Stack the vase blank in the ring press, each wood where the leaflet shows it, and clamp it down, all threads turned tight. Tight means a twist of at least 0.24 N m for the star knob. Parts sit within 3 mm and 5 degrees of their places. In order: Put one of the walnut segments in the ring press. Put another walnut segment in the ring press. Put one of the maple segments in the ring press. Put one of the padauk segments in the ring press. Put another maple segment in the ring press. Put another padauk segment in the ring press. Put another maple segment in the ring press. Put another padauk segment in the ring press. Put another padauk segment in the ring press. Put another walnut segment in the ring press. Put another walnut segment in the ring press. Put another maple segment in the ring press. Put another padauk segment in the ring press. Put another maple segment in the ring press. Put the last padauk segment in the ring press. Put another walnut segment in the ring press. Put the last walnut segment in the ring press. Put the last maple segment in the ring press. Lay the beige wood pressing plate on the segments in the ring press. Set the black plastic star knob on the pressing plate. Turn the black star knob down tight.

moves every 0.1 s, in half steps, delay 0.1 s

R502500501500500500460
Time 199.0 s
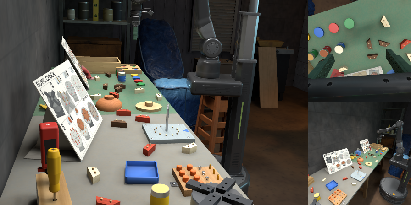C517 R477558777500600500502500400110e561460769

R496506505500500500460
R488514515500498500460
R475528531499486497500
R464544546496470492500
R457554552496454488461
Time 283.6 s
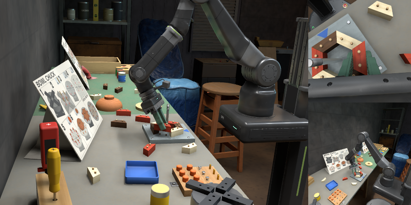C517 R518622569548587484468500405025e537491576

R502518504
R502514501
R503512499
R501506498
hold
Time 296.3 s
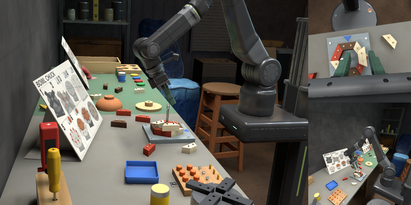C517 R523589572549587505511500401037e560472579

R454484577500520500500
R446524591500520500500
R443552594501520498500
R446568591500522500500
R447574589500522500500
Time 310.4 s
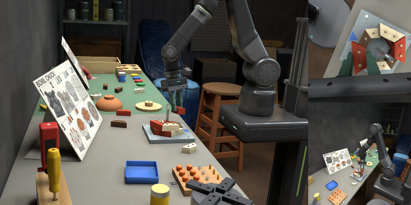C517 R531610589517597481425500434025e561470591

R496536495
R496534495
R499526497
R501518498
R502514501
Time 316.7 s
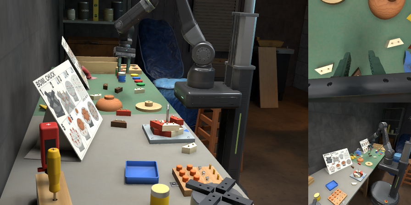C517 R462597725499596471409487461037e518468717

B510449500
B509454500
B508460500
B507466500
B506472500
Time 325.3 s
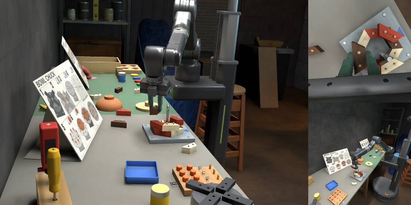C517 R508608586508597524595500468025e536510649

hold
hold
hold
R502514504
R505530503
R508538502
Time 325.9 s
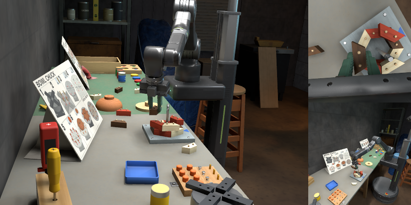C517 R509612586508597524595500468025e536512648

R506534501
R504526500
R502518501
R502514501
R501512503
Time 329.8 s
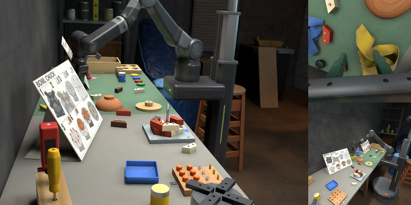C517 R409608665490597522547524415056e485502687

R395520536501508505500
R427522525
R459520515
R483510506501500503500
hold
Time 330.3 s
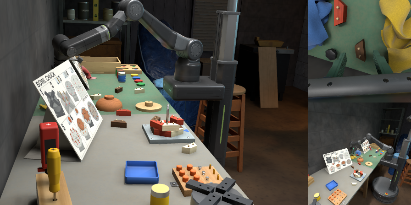C517 R391613671489597523543526413056e474515689

R503498499
hold
hold
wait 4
R499506502495500497492
R491514504488498493500
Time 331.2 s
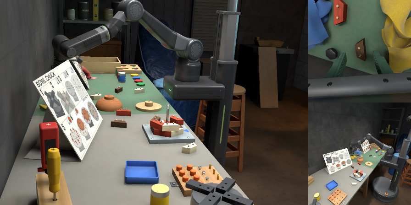C517 R391613671489597523543525413056e474515689

R482530508477496489500
R476544509471494485500
R481554509475494488500
R488554505482496492500
R496540502
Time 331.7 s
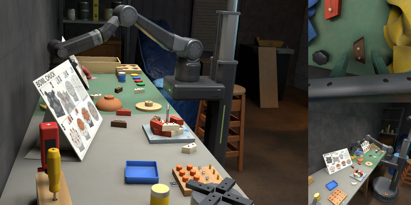C517 R386626672500600501548501412048e466524694

R499526502498500499500
R502512501
hold
hold
R502498501500500500460
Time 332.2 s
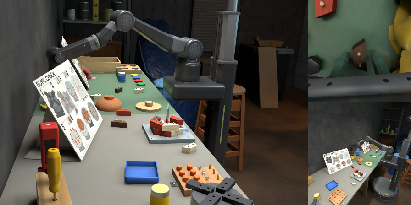C517 R386630673500600500548500412048e464527694

R502498501500500500460
R502498501500500500460
hold
hold
R501498503500500500474
hold
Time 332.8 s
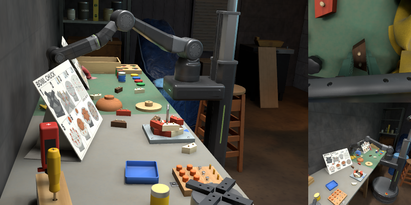C517 R386630673500600500548500412025e464527694

R502498501
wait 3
R502480501
R502458501
R511426497
R524404486498498499500
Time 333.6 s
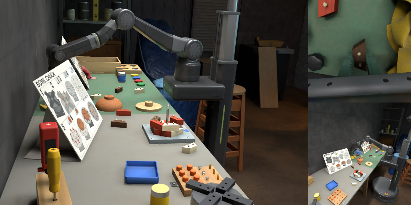C517 R386621672500600500548500412025e467522695

R549400471500494500500
R575412456500492500500
R593434444500490500500
R603456440501488498500
R608472436501484498500
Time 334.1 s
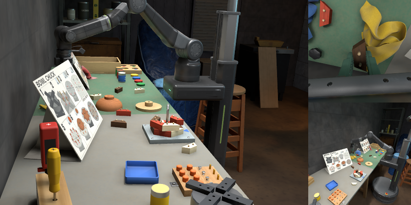C517 R404601660500600500554500416025e483500691

R610480435498482499500
R613482434498484499500
R610484435500484500500
R609484434500482500500
R610484435499482497500
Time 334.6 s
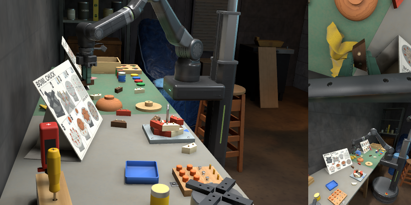C517 R437596639500600500568500427025e502489684

R610484435499484497500
R610484435500484500500
R610484435500482500500
R610484435498482499500
R610486435498484499500
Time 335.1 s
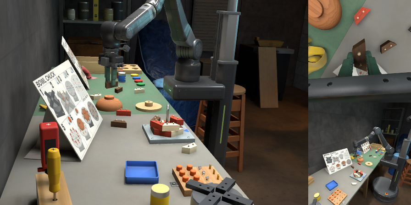C517 R467592620500600500580500439025e519483678

R610484435500484500500
R610484435500484500500
R611484433499482497500
R610484435499482497500
R610486435500484500500
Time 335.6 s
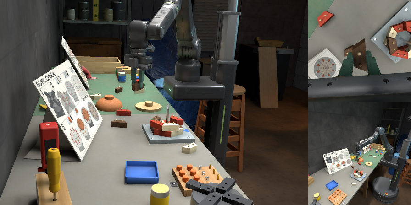C517 R494589602500600500588500452025e535483671

R609490434500484500500
R609498434498484499500
R606518437498486499500
R599540442498490499500
R576568454500492500500
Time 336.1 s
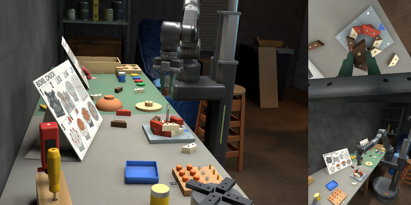C517 R524590583500600501594500465025e549491661

R549584471
R524574486498498499500
R506548497
R499520502
hold
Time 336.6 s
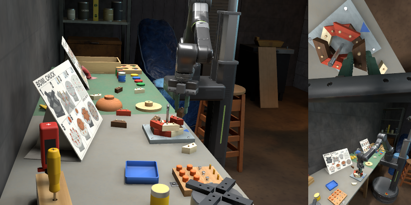C517 R533608577500600500595500468025e552500654

hold
R501500503
hold
R499508502
R496522502
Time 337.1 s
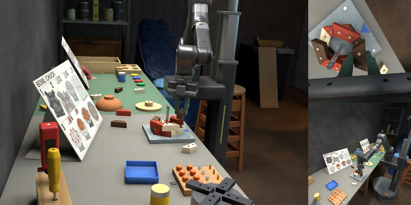C517 R533609577500600500595500468025e552500653

R494532503
R494534503
R495530504
R498522503
R499516502
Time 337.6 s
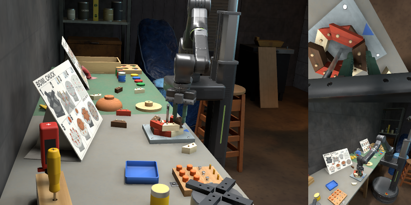C517 R532618577500600500595500468025e551504650

R499514502
R499510502
hold
hold
R499500502500498500512
hold
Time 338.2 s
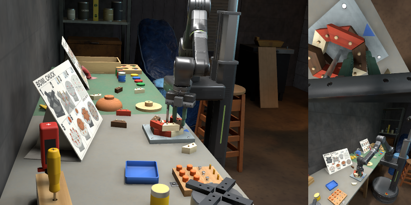C517 R532619577500600500595500468025e551506650

hold
hold
hold
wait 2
R501480503
R501456503
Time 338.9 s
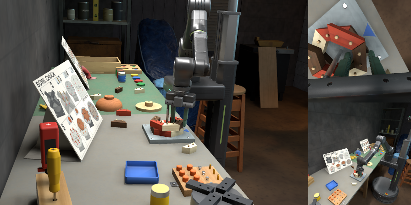C517 R532619577500600500595500468037e551505650

R501424503500502500500
R499396502
R492378509501504498500
R481376524504508498500
R462392545505512499500
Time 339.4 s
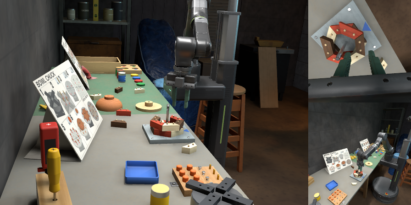C517 R531594579501600501594499466037e550491660

R444416567505514499519
R429454586505516499500
R420488597506516497500
R416514599506516497500
R416526599506518497500
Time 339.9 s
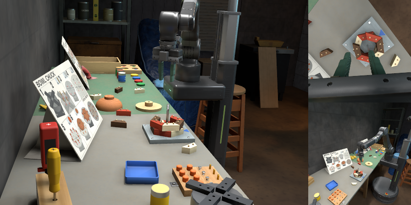C517 R513580600504600505588499453048e541479675

R419530598506518497500
R419532598506518497500
R419532598506518497500
R419532598505516499500
R420532597505516499500
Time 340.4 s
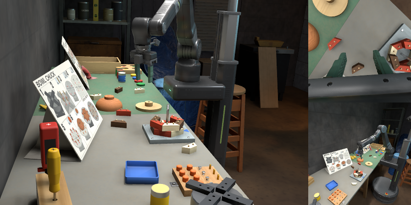C517 R491589628509599510579499438056e529476684

R420530597506518497500
R419532598505518496500
R419532598505516496500
R420530597506516497500
R420530597506518497500
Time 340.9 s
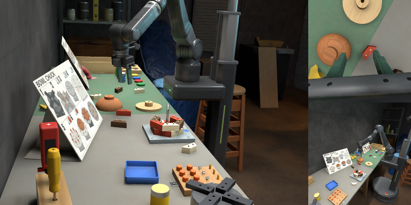C517 R466599658515598513566499425056e513478690

R422532598505518496500
R420532597505516496500
R420530597504514498500
R421530595504512498500
R425528593501508498500
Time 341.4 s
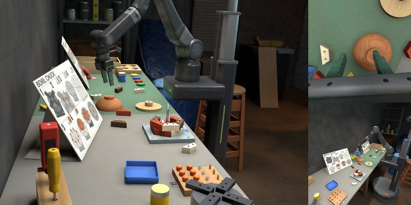C517 R444608684522597513554499416056e493485699

R430528584500504500500
R449520563502502501500
R469512537
R485504517
hold
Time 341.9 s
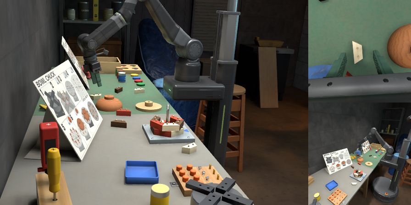C517 R432613699523596513552499415056e483491705

hold
hold
R502516501500500500492
R502536501
R502558501
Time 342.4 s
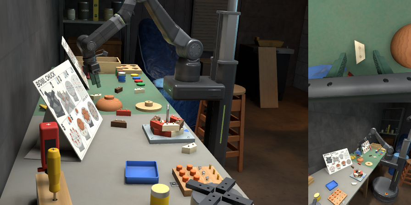C517 R432618699523596514552500415048e482493704

R502568501
R503558502
R503538502499500502500
R502518501
hold
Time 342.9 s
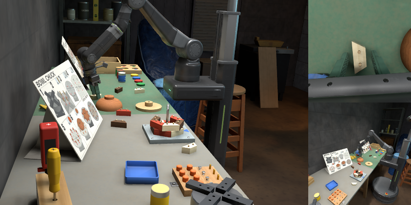C517 R432630699522597513552500415048e476501702

hold
R502498501500500500460
R502498501500500500460
R502498501500500500460
R502498501500500500460
hold
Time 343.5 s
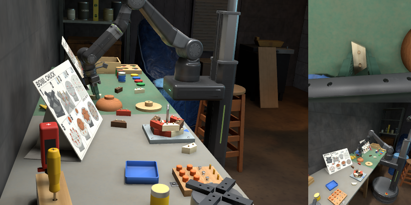C517 R432630699522597514552500415025e476501702

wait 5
R502482501
R503460499
R514432488
R530414469500502500500
R552420443500506500500
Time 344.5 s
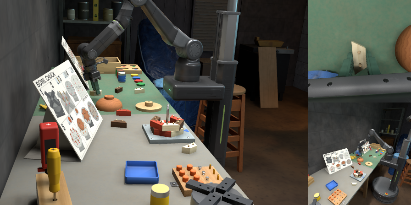C517 R435617696522597513552500414025e484492703

R570440421500508500500
R581464406500508500500
R585478404500510500500
R586488402499512497500
R586492402499512497500
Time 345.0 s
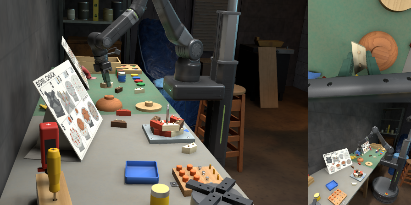C517 R454607673522597512545501411025e501484693

R586494402498512499500
R588492401498510499500
R588492401498510499500
R586492402498512499500
R584494401498512499500
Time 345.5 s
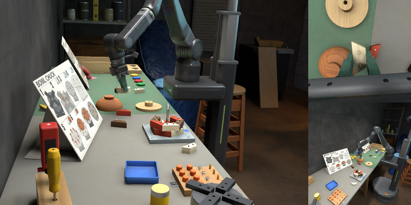C517 R479605642524597509534501406025e515483681

R586494402498512499500
R586492402498512499500
R587492400498512499500
R587496400500510500500
R584498401497508501500
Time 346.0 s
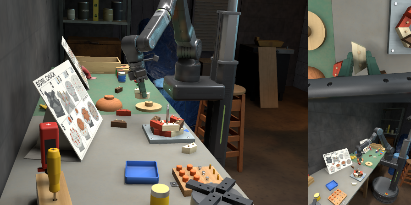C517 R503604614525597507524501403025e528487669

R580506408497508501500
R572512417
R550518443
R527520470498502499500
R509514489
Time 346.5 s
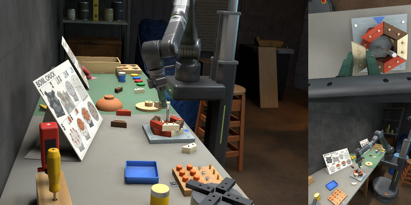C517 R518607595525597506520501402025e536495659

hold
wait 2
R501498503
hold
R502506501
R502522501
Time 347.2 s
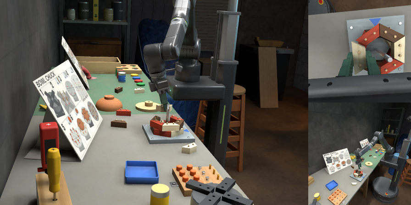C517 R519610594525597505520500402025e536496659

R501534498500498500500
R502536497
R502530497
R500520500
R500516500
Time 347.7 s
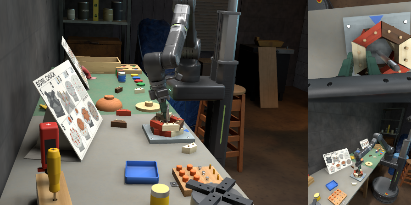C517 R519618593525597505521500402025e535501655

R502514501
R501510503
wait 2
R501500503500500500512
R501498503
hold
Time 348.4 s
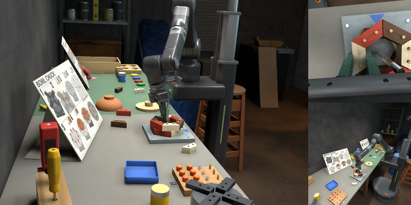C517 R519620593526597505520500402025e535502654

hold
hold
hold
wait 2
R499480502
R498462503
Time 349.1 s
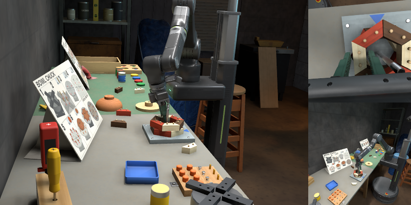C517 R519618593526597505520500402037e535501655

R488450512
R476448525
R448458548501500503500
R422476573
R406490584500500504500
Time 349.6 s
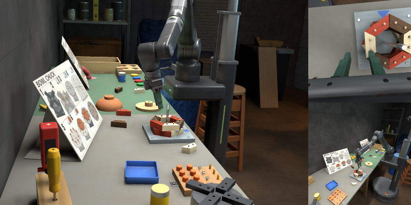C517 R505607606524597505520500402037e530492664

R403498587499500506519
R404502588498500508500
R403504589499500509500
R403504589499500509500
R404504588499500509500
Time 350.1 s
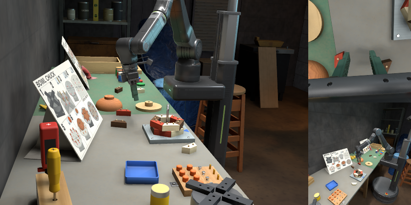C517 R478608630517598503520500402056e517487675

R404504588499500509500
R403504587498500508500
R404504588498500508500
R403504589499500509500
R404504588499502509500
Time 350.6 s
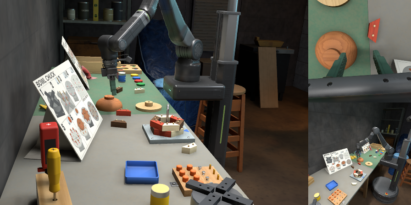C517 R452610655510599502520500402056e504486687

R403504587498500511500
R403504587498500511500
R404504588499500509500
R404504588500500507500
R404504588499500506500
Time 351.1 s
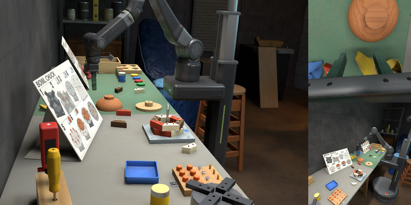C517 R428611677503600501520500402056e490489698

R409504583499500506500
R418504577
R441502556
R465500535501502503500
R485498517
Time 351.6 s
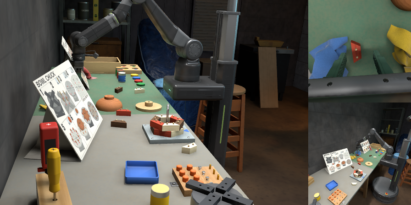C517 R408612695500600500519500402056e479494708

hold
hold
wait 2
R494516499500498500492
R488536497
R485558498500498500500
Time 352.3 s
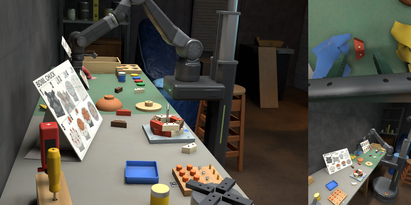C517 R407616695500600500520500402054e476498707

R487570499
R493560500499498502500
R499540502
R502518501
R502504501500500500500
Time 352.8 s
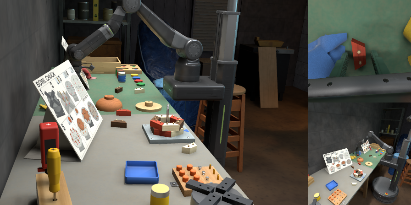C517 R405630695500600500521500402048e471507705

hold
R502498501500500500460
R500498500500500500460
R500498500500500500460
R502498501500500500461
hold
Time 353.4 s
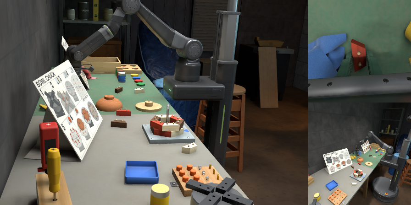C517 R404630695500600500521500402025e470507705

hold
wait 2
R502482501
R503460499
R509430493500498500500
R519408483500494500500
